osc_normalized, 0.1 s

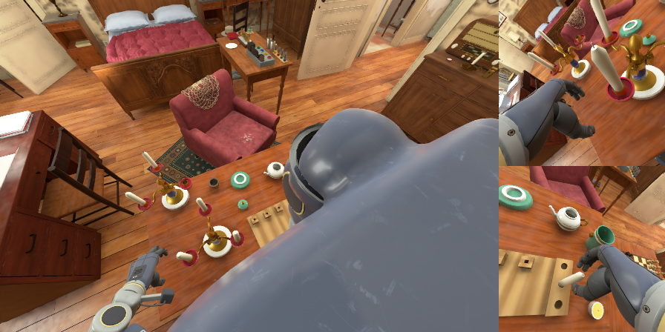R 94 -466 127, -4 20 -98, 76 -63 -16, 34, tips 15 22 124, 24 71 126, 6 71 125, -10 40 66, -22 39 59. L 301 150 204, 0 0 -100, -86 51 0, 65, tips 15 -6 124, 24 -87 126, 6 -87 125, -10 -40 66, -22 -39 60. Base. Head -45 57. Camera 80 -50 870, 38 -38 -84, -71 -71 0

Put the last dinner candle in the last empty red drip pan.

[0.000, 0.015, -0.059, 0.000, 0.000, 0.000, 0.28, 0.000, 0.000, 0.000, 0.000, 0.000, 0.000, 0.000, 0.000, 0.000, 0.000, 0.000, 0.000, 0.000, 0.000, 0.000, 0.000, 0.000, 0.000, 0.000, 0.000, 0.000, -0.37, 0.000, 0.000, 0.000, 0.000, 0.000, 0.000, 0.000, 0.000, 0.000, 0.000, 0.000, 0.000, 0.000, 0.000, 0.000, 0.000, 0.000, 0.000, 0.000, 0.000]
